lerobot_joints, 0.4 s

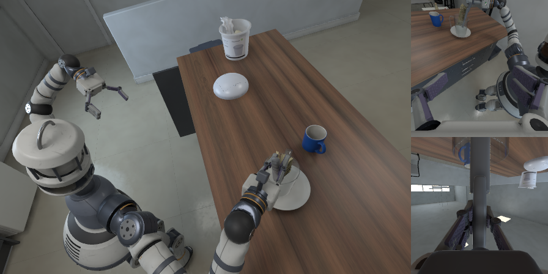R joints 122 111 110 112 92 50 5, 371 -534 269, 98 -5 -19, 5 100 0, 20. L joints 151 48 82 91 -15 -79 153, 297 75 330, -12 -81 -58, -97 -2 23, 120. Torso joints 428. Camera 40 -602 826, 44 44 -78, 52 -83 -17
{"right_j1.pos": 122.4, "right_j2.pos": 111.1, "right_j3.pos": 109.5, "right_j4.pos": 111.6, "right_j5.pos": 91.7, "right_j6.pos": 50.1, "right_j7.pos": 5.2, "right_grip.pos": 17, "left_j1.pos": 151.2, "left_j2.pos": 48.4, "left_j3.pos": 82.3, "left_j4.pos": 90.5, "left_j5.pos": -15.3, "left_j6.pos": -78.9, "left_j7.pos": 153.4, "left_grip.pos": 100, "t1.pos": 427.6}

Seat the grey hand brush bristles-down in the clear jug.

{"right_j1.pos": 121.6, "right_j2.pos": 116.1, "right_j3.pos": 100.3, "right_j4.pos": 115.4, "right_j5.pos": 91.1, "right_j6.pos": 41.9, "right_j7.pos": 2.8, "right_grip.pos": 0, "left_j1.pos": 151.4, "left_j2.pos": 48.4, "left_j3.pos": 82.4, "left_j4.pos": 90.5, "left_j5.pos": -15.3, "left_j6.pos": -78.9, "left_j7.pos": 153.5, "left_grip.pos": 100, "t1.pos": 427.5}
